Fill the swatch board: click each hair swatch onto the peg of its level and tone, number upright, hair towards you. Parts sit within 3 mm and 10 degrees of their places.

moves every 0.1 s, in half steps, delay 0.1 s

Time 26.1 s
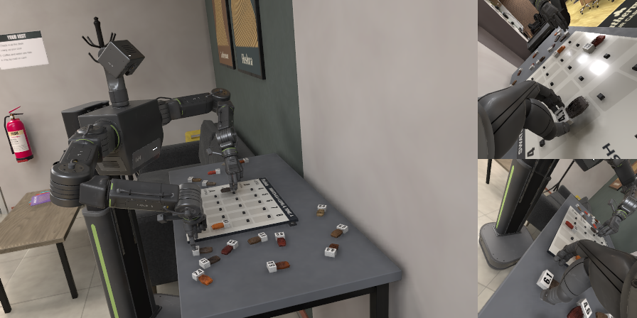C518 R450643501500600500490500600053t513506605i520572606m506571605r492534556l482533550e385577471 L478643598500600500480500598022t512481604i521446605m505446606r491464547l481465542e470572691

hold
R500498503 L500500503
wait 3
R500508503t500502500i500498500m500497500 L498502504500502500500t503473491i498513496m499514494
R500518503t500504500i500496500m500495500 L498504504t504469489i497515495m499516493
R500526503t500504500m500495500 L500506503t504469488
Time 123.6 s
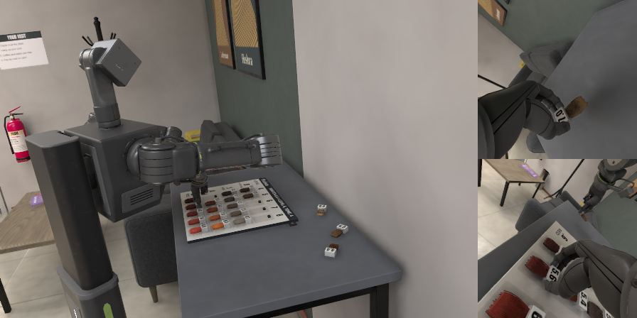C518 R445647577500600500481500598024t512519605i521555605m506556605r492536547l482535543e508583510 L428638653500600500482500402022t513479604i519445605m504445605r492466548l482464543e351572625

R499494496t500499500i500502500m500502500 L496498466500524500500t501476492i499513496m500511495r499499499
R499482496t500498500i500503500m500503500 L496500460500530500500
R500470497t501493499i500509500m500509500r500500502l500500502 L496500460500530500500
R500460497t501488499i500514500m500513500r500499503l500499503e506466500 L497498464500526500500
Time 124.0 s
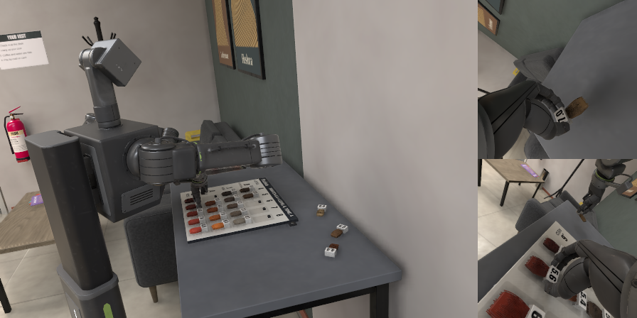C518 R445646577500600500481500598028t512518605i521558605m506559605r492536547l482535543e508582510 L428638649500600500470500405023t512480604i520445606m505445605r491465547l482464543e347572624

R500460497t501490499i499511500r500498506l500498505 L498498472500520500500
R499466499t500494500r500500504 L500498479500514500500t503477492i498512496r500499500
R499476499r500500503l500500503 L498498486500508500500
Rm499500500r500500502l501500501
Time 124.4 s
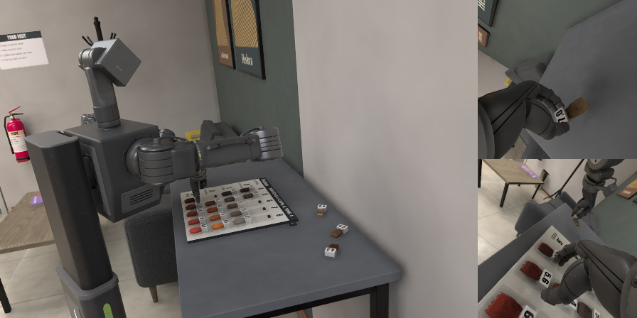C518 R445640577500600500481500598051t513507604i520571605m506571605r492534552l482533547e509577510 L428638644500600500457500410023t512480604i520445606m505444605r491464547l482464543e344572623

R500494497l501500501 L499498496500502500500
Rt500501500r500500502l501500501
Rl500500501
Rl500500501
Rr500499501
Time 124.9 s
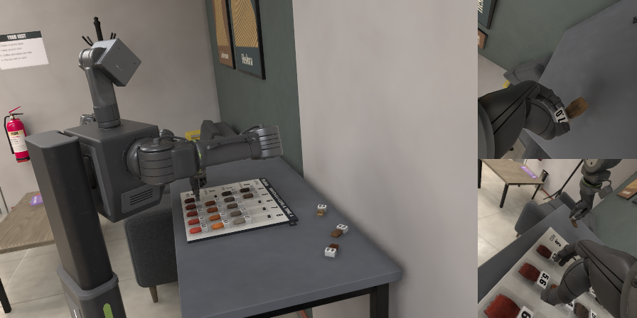C518 R445638577500600500481500598052t512507604i520571605m505571605r492535555l482533549e509576510 L427638643500600500455500410023t512480604i520445605m505445605r491464547l482464543e344572623

B501504495
B503511485
B506519474
B509526464
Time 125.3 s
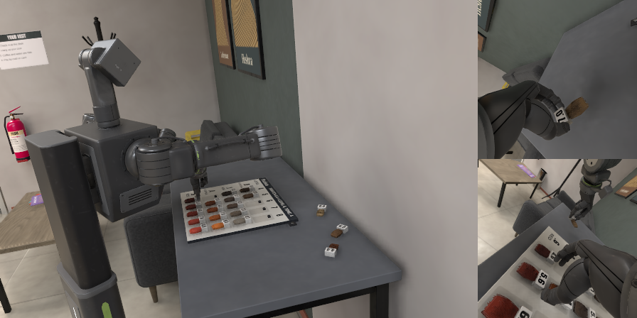C518 R446638577500600500484500599051t512507604i520571605m505571605r492534555l482533550e508576510 L430638644500600500453500412023t512480604i520445605m505445605r491464547l482464543e345572626

B512532454
B514538446
B516543439
B518548432
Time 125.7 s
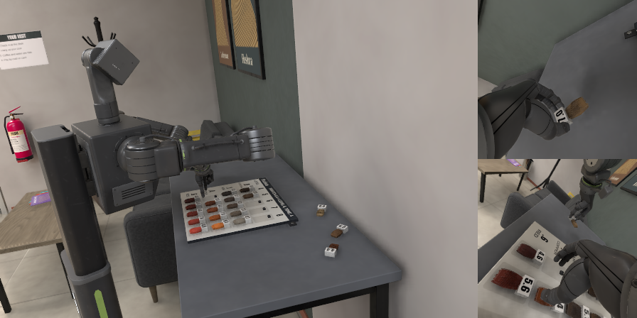C518 R451638584500600500498500600051t512507604i520571605m505571605r492534555l482533550e504576508 L446638653500600500440500420023t512480604i520445605m505445605r491464547l482464543e357572644

Lt504477493m500511496 B520551427
B521553424
B521554422
B521555421
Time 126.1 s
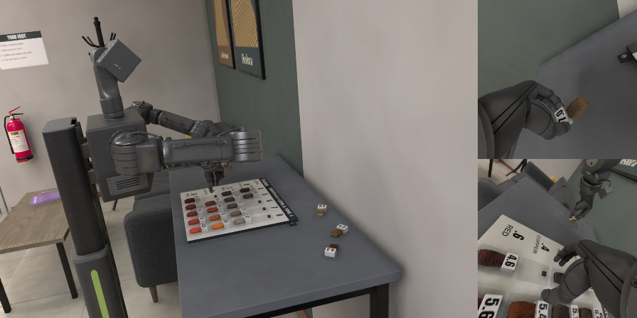C518 R461638593500600500521500598051t512507604i520571605m505571605r492534555l482533550e495576506 L471638661500600500424500435023t514480604i520445605m505445605r491464547l482464543e382572671

B521554422
B520552425
B519550429
B518546434
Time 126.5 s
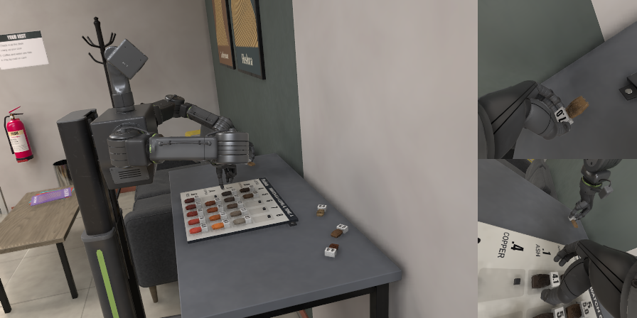C518 R473638598500600500543500590051t512507604i520571605m505571605r492534555l482533550e486576506 L498638662500600500411500455023t514480604i520445605m505445605r491464547l482464543e415572693

B516542440
B513536448
B510530458
B508523468
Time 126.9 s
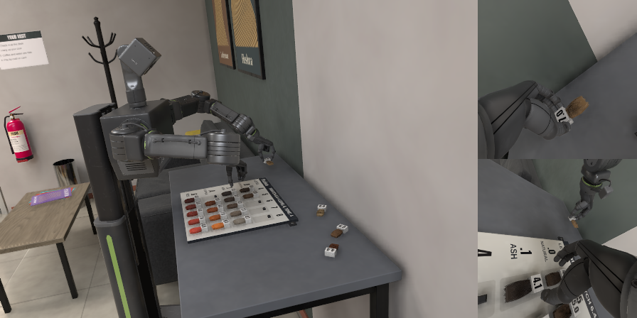C518 R483638601500600500558500582051t512507604i520571605m505571605r492534555l482533550e479576508 L519638659500600500404500471023t514480604i520445605m505445605r491464547l482464543e444572705

Lt501477493m499510496 B505516477
B503508487
hold
hold
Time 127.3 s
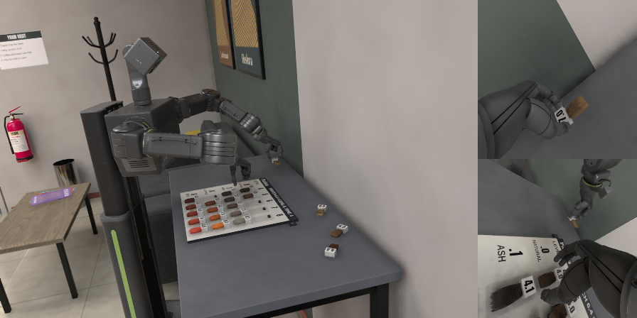C518 R486638601500600500563500578051t512507604i520571605m505571605r492534555l482533550e476576509 L526638657500600500403500476023t513480604i520445605m505445605r491464547l482464543e456572708

hold
hold
hold
hold
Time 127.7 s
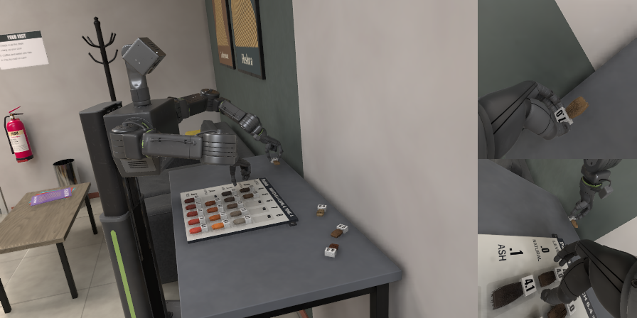C518 R486638601500600500563500578051t512507604i520571605m505571605r492534555l482533550e476576509 L525638657500600500403500476023t513480604i520445605m505445605r491464547l482464543e456572708

hold
hold
R509498483500508500500 L495498483500506500500
R523498468500516500500 L490498466500516500500
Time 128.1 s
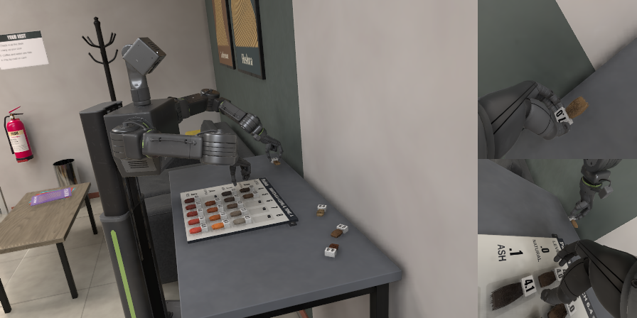C518 R486638601500600500563500578051t512507604i520571605m505571605r492534555l482533550e476576509 L525638657500600500403500476023t513480604i520445605m505445605r491464547l482464543e456572708

R542498448500528500500 L487498441500528500500
R557498429500540500500 L483498418500538500500
R575498407500552500500 L478498393500548500500
R591500390500560500500e467500440 L475498374500558500500e554500467
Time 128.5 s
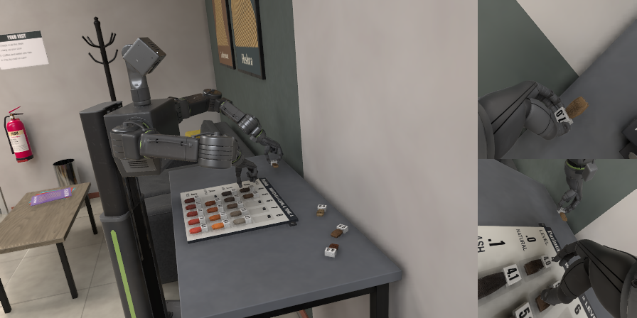C518 R494638592500600500575500566051t512507604i520571605m505571605r492534555l482533550e474576503 L524638647500600500400500493023t513480604i520445605m505445605r491464547l482464543e458573706

R600500379500566500500e467494443 L471498361500564500500e563496459
R604500373499570499500e471494453 L471498359500568500500e569494448
R605498372499570499500e474496459 L470498357500568500500e569496442
R605498372499570499500e479498471 L470498357497568500500e572498434
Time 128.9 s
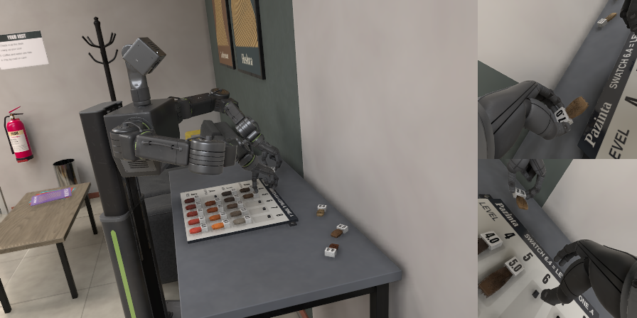C518 R511638572499600500594501533051t512507604i520571605m505571605r492534555l482533550e469576494 L519638625500600501404500529023t513480604i520445605m505445605r491464547l482464543e468572700

R605498372499570499500e485502481 L470498357497568500500e573496426
R605498372499570499500e492498488 L470498357499568501500e573492417
R605498372499570499500 L470498357500568500500e571490406
R606498373499570499500 L470498357499568499500e566486397
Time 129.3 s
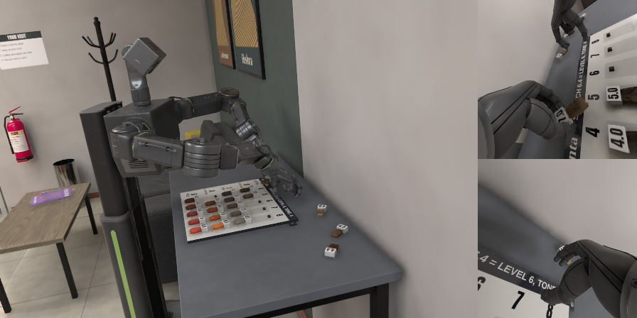C518 R528638551499600500600501493051t512507604i520571605m505571605r492534555l482533550e466576489 L515638601500600501423499564023t513480604i520445605m505445605r491464547l482464543e480571688

R605498375499572499500 L471500356497568500500e560486391
R603500376499570499500 L471502359497568500500
R598504381497568497500 L474504364497564500500
R590510391497562497500 L475506374497560500500
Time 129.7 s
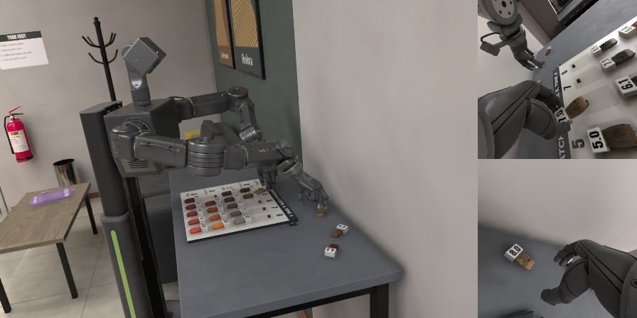C518 R546638529499600501589501454051t512507604i520571605m505571605r492534555l482533550e467576492 L510639577500600501453499588023t513480604i520445605m505445605r491464547l482464543e490569670

R576516409497552497500 L478512393497550500500
R563518426499542499500 L483516413499540499500
R545518448499530499500 L487516439499528499500
R530514467499520499500 L491514460499520499500e506512454
